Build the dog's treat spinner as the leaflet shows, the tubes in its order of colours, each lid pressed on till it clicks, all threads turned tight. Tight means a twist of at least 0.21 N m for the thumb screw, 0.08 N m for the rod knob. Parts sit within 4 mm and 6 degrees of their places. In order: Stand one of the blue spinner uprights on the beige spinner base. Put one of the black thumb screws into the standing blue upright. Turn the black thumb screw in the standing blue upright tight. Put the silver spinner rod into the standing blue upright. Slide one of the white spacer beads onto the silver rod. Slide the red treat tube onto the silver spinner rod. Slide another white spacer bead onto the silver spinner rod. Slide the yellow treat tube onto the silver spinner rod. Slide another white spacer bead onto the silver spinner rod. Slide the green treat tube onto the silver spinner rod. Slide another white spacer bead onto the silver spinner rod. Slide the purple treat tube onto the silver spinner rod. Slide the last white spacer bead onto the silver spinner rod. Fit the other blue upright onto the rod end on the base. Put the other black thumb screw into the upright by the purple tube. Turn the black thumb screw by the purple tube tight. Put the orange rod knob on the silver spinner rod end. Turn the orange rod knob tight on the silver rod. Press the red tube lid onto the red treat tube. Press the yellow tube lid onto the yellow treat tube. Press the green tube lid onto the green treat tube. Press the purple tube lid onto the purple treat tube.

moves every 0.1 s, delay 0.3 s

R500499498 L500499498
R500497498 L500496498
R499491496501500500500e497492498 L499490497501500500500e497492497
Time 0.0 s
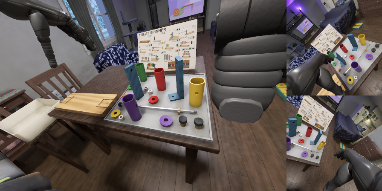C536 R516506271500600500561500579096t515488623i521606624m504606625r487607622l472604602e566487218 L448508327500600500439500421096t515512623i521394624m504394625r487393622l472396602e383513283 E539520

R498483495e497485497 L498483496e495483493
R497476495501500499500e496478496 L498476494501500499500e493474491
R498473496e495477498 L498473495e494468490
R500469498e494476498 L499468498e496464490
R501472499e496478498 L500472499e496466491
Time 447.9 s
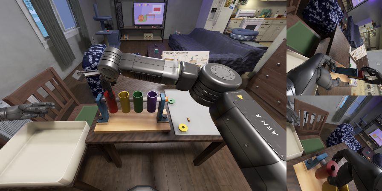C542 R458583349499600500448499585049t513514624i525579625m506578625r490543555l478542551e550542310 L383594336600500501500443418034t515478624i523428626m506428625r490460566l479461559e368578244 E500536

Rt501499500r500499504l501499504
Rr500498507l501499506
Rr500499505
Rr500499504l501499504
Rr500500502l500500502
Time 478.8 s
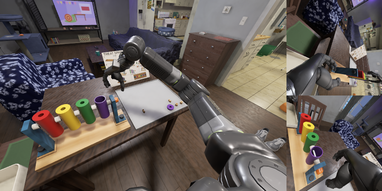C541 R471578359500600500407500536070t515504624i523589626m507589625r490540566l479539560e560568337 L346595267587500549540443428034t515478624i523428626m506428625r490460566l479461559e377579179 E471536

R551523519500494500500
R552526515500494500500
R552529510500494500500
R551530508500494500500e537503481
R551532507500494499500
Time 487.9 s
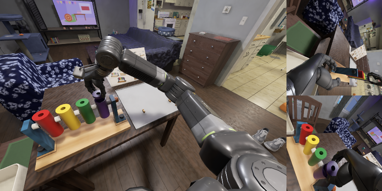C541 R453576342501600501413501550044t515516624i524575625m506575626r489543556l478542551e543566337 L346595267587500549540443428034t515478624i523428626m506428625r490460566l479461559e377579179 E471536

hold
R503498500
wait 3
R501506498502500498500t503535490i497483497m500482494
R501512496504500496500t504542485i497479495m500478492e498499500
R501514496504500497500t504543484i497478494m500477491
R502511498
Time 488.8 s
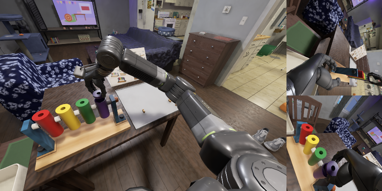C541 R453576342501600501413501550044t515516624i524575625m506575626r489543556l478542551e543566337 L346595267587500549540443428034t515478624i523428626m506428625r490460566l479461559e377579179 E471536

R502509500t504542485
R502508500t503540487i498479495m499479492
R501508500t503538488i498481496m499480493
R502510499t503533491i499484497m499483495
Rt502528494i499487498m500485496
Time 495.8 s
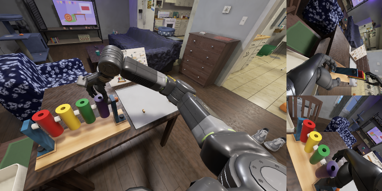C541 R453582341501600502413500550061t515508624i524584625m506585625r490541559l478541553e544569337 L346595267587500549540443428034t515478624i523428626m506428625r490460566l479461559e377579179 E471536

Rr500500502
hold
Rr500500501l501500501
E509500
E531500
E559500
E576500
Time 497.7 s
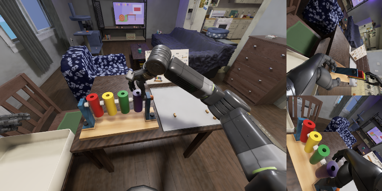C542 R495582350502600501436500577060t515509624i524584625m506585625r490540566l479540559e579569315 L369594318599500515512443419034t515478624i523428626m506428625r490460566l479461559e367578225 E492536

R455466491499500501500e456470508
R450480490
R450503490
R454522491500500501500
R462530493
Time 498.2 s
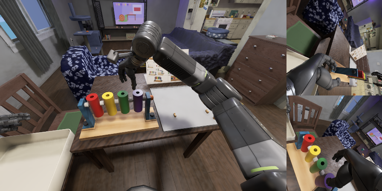C542 R482566348502600501436500577062t515508624i524585625m506585625r490540566l479540559e565557319 L369594318599500515512443419034t515478624i523428626m506428625r490460566l479461559e367578225 E492536

R472525495
R485514496
R495505498500500501500
R501500499
hold
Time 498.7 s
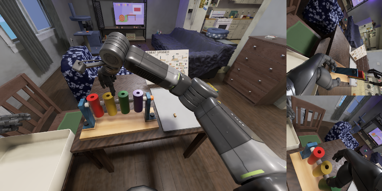C542 R461574345501600500436501577062t515508624i524585625m506585625r490540566l479540559e548559319 L369595319599500515512443419034t515478624i523428626m506428625r490460566l479461559e367578225 E492536

hold
hold
hold
hold
hold
R501504499
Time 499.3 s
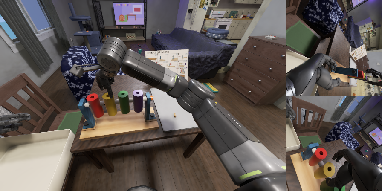C542 R459576345500600500436501577062t515508624i524585625m506585625r490540566l479540559e547560319 L369595319599500515512443419034t515478624i523428626m506428625r490460566l479461559e367578225 E492536

R501510498
R501515498
R501514498
R500509499
hold
R501499499
Rt500503500i500497500m500497500
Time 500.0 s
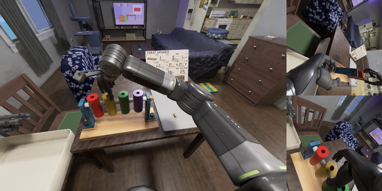C542 R459581344500600499436501577062t515508624i524585625m506585625r490540566l479540559e548563319 L369595319599500515512443419034t515478624i523428626m506428625r490460566l479461559e367578225 E492536

Rt500508500i500491500m500492500
Rt500512500i500488500m500488500
Rt500511500i500489500m500489500
Rt500498500i499500500m500499500
Rt501506499i499497499m500498499r500500499
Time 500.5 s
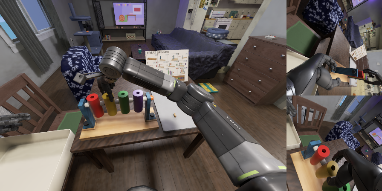C542 R459582344500600500436501577052t515513624i524579625m506580625r490540566l479540559e548564319 L369595319599500515512443419034t515478624i523428626m506428625r490460566l479461559e367578225 E492536

Rt501515498i499494499m500495498r500500497l500500498
Rt502522496i499490498m500492497
Rm500492498r500500497l501500497
R500498499t501521496i499488498m500490498r500500497
R499498499l501501498
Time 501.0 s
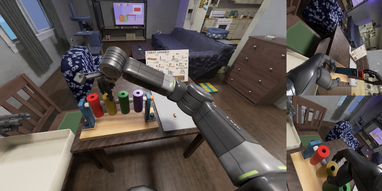C542 R459582344500600500436501577046t515515624i524577625m506576625r490540564l478540558e548564319 L369595319599500515512443419034t515478624i523428626m506428625r490460566l479461559e367578225 E492536

R499498499r500500497l500500498
R499499499l500500498
Rr500501497l500500498
Rt502516498i499491499m500492498r500500498
Rt501505500i500497500m500497500r500500501l500500501
Rt500499500i500501500m500501500
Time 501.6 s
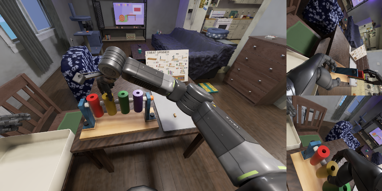C542 R459582344500600500436501577045t514516624i524576625m506576625r490540560l479540554e548564318 L369595319599500515512443419034t515478624i523428626m506428625r490460566l479461559e367578225 E492536

Rt500499500i500502500
Rt500499500i500502500m500502500
Rt500498500i500502500m500502500
Rt500495500i500505500m500506500r500500501l501500501
Ri499505500m500506500r500500502l500500502
Ri499504500r500500504l500500503
Rt501499500l500500502
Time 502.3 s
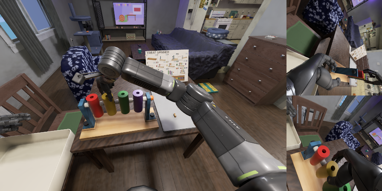C542 R458582344500600500436501577050t514513625i525579625m506578626r490540560l478540555e547564318 L369595319599500515512443419034t515478624i523428626m506428625r490460566l479461559e367578225 E492536

Rl500500502
Rr500500502
hold
Rl501500501
hold
Rl501499501
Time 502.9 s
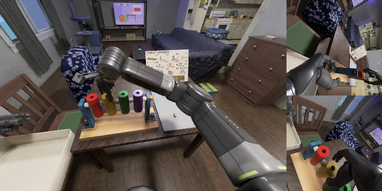C542 R458582344500600500436501577060t515509625i524584625m506584625r490540565l478540558e547564318 L369595319599500515512443419034t515478624i523428626m506428625r490460566l479461559e367578225 E492536

R501493499
R501482499
R501469499
R501459499
R501454499e491469500
R501451499
R502455499
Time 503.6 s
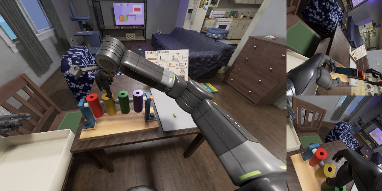C542 R458575344500600500436501577060t515509625i524584625m506584625r490540566l479539560e546560319 L369595319599500515512443419034t515478624i523428626m506428625r490460566l479461559e367578225 E492536

R502461499
R501474498
R501487499
hold
hold
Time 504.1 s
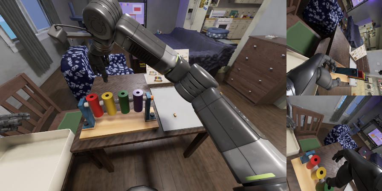C542 R458553344500600499436501577060t515509625i524584625m506584625r490540566l479539560e542546318 L369594318599500515512443419034t515478624i523428626m506428625r490460566l479461559e367578225 E492536

hold
hold
hold
hold
hold
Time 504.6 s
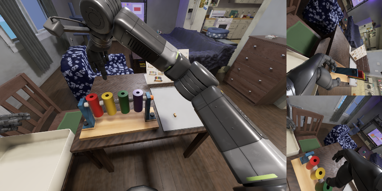C542 R458552344500600500436501577060t515509625i524584625m506584625r490540566l479539560e542544317 L369594318599500515512443419034t515478624i523428626m506428625r490460566l479461559e367578225 E492536

hold
hold
hold
hold
hold
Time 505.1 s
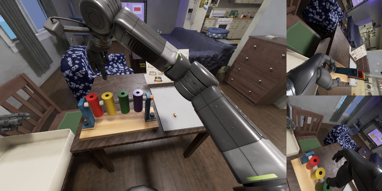C542 R458552344500600500436501577060t515509625i524584625m506584625r490540566l479539560e542544317 L369594318599500515512443419034t515478624i523428626m506428625r490460566l479461559e367578225 E492536

done
